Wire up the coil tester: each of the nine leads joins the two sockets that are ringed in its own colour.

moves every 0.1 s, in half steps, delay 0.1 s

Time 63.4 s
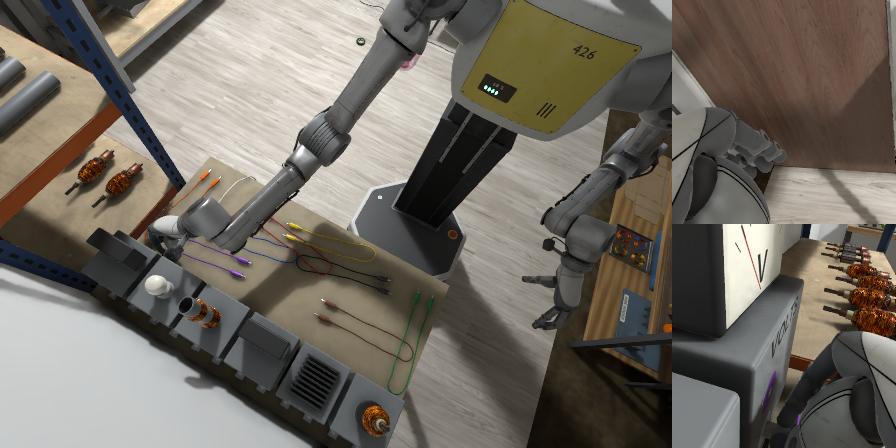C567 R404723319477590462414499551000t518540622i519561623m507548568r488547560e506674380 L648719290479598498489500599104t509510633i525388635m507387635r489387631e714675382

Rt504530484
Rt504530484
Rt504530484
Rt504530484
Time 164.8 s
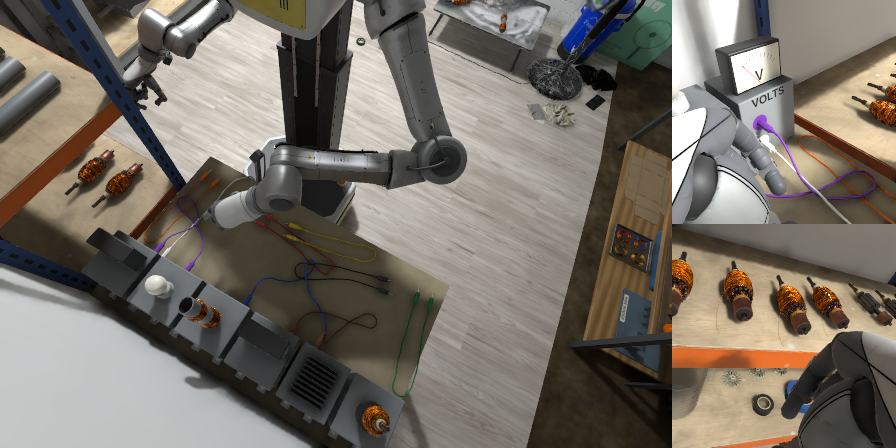C567 R372719438509598481410500456014t516530622i518572624m507547580r489544571e435680533 L444697343473586543585500553012t516469622i518429623m507453580r489457571e567653355

L470502540503560501500
L470506540502558499500
L470512542502560499500
L471520544502560499500
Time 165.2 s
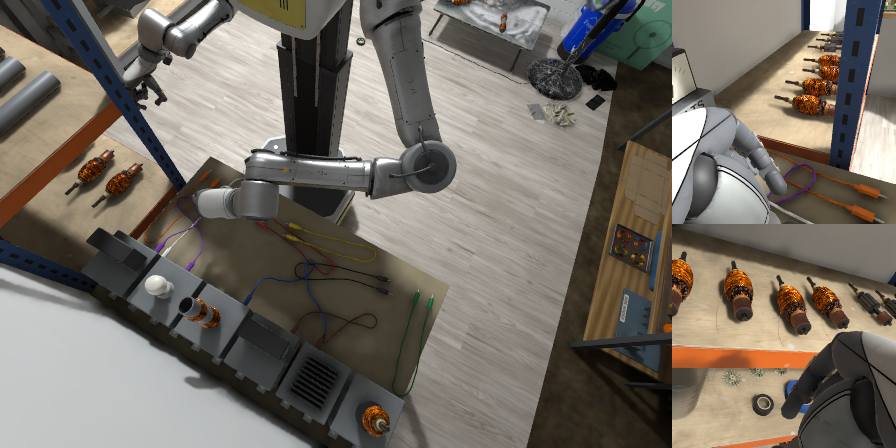C567 R372719438509598481410500456014t516530622i518572624m507547580r489544571e435680533 L439699352493586551599500514012t516469622i518429623m507453580r489457571e556643343

L469524545500560500500
L470528547500560500500
L470530547502560499500
L472532546502556499500
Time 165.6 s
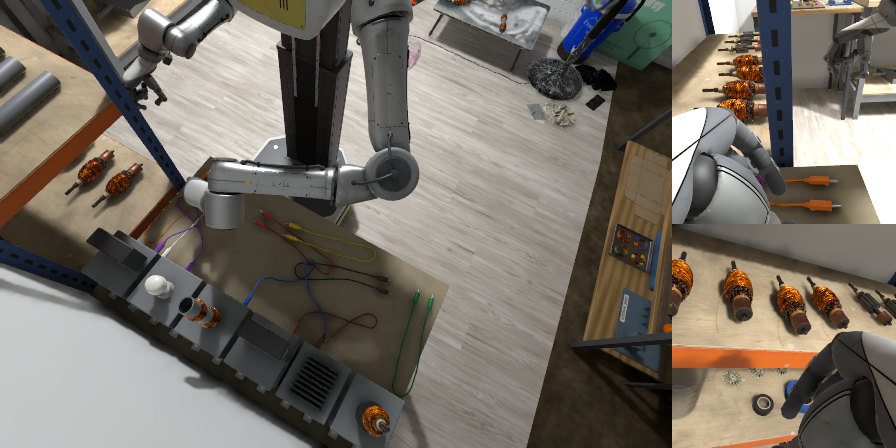C567 R372719438509598481410500456014t516530622i518572624m507547580r489544571e436680533 L435705361515585550596500471012t516469622i518429623m507453580r489457571e537644339

L474534545500552500500
L483540542500546500500
L490542538500536500500
L499540526498522501500
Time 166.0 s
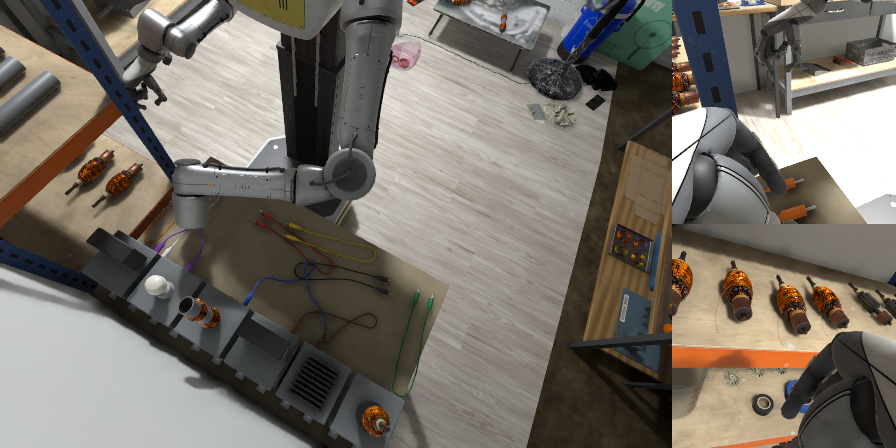C567 R371719438509598481410500456014t516530622i518572624m507547580r489544571e436680533 L431713369532585543580501440012t516469622i518429623m507453580r489457571e518648340

L504532518498510501500
L505518509
hold
L503500501
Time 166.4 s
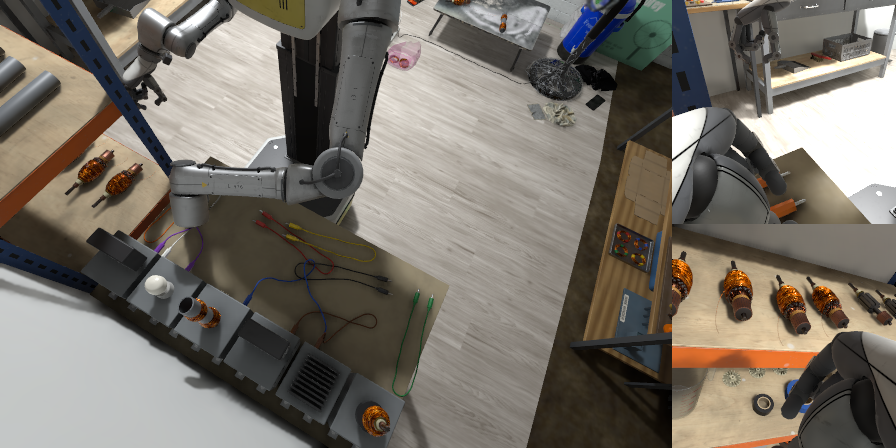C567 R372719438509598481410500456014t516530622i518572624m507547580r489544571e436680533 L431718372535585540575500434012t516469622i518429623m507453580r489457571e513651343

hold
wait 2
L513502506500502500500t501497500i500503500
L524506513500506500500i500503499
L537512521499510498500t501488497i502512496m500500498r500500498
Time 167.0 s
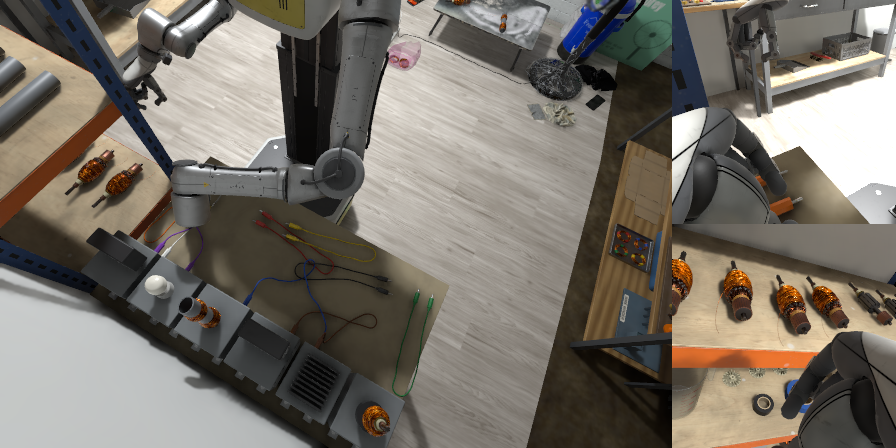C567 R371719438509598481410500456014t516530622i518572624m507547580r489544571e436680533 L432719373535585540575500434010t517468622i518430623m507453580r489457571e514652343

L543516525499512498500t500499500i500501500m500500501r499500500
L538524523500510500500t500495499i500505499m500499500r500500499
L527530516t499504502i499496503m500500502r500500501
L514528510500502500500
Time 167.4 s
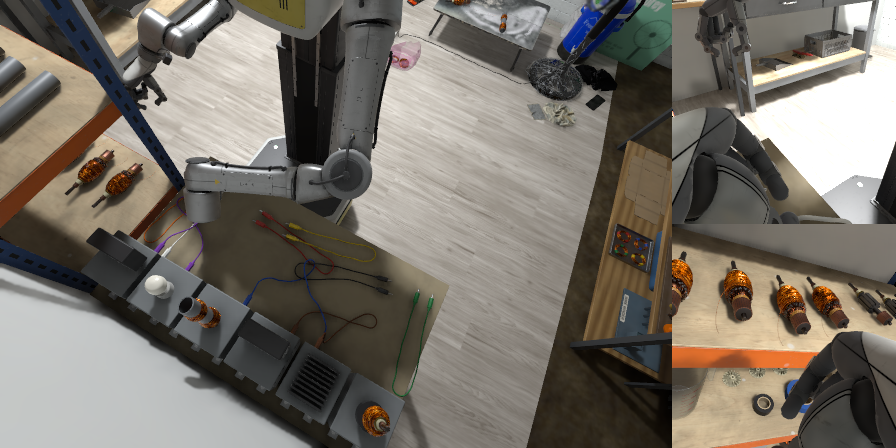C567 R372719438509598481410500456014t516530622i518572624m507547580r489544571e436680533 L440723377538585537570500429002t518463621i519435622m507453579r489457570e518653344

L506522506m500500501
L503514503
Lt500501500
L501498502
